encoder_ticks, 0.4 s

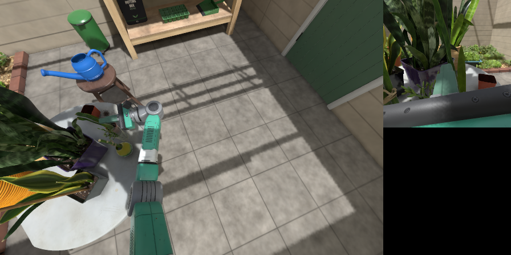R joints 133 -38 -128 63 65 -106 78, 460 396 719, -30 95 7, 93 28 21, 0. Torso joints 14. Camera 256 3 1222, 36 2 -93, 5 -100 0
3565,1611,592,2765,2782,846,2933,0,14

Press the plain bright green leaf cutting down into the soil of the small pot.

3554,1613,594,2764,2781,855,2930,0,14
